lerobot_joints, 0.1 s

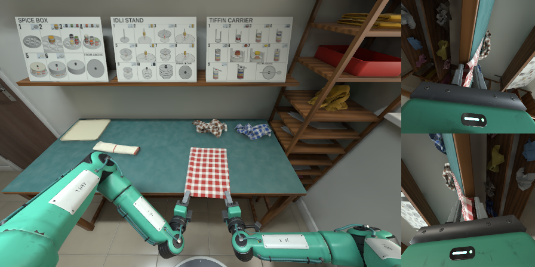R joints 27 41 -95 116 -53 -77 12, 444 -128 777, 96 11 -26, -26 -4 -97, 32. L joints 65 18 -139 114 -29 -101 38, 444 62 783, 94 -20 -26, 26 -5 97, 24. Torso joints 669. Base. Head 0 42. Camera 138 -1 1466, 74 0 -67, 0 -100 0
{"right_j1.pos": 27.5, "right_j2.pos": 41.4, "right_j3.pos": -94.9, "right_j4.pos": 115.8, "right_j5.pos": -52.6, "right_j6.pos": -77.0, "right_j7.pos": 12.5, "right_grip.pos": 29, "left_j1.pos": 64.6, "left_j2.pos": 17.6, "left_j3.pos": -139.4, "left_j4.pos": 114.2, "left_j5.pos": -29.1, "left_j6.pos": -100.8, "left_j7.pos": 38.1, "left_grip.pos": 22, "t1.pos": 668.8, "forward.pos": 0.0, "left.pos": 0.0, "turn_left.pos": 0.0, "pan.pos": 0.0, "tilt.pos": 42.0}

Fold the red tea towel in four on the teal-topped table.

{"right_j1.pos": 27.6, "right_j2.pos": 41.5, "right_j3.pos": -94.7, "right_j4.pos": 116.3, "right_j5.pos": -52.3, "right_j6.pos": -77.1, "right_j7.pos": 12.0, "right_grip.pos": 18, "left_j1.pos": 64.7, "left_j2.pos": 17.7, "left_j3.pos": -139.3, "left_j4.pos": 114.2, "left_j5.pos": -29.0, "left_j6.pos": -100.6, "left_j7.pos": 38.0, "left_grip.pos": 13, "t1.pos": 668.8, "forward.pos": 0.1, "left.pos": 0.1, "turn_left.pos": 0.0, "pan.pos": 0.0, "tilt.pos": 42.0}
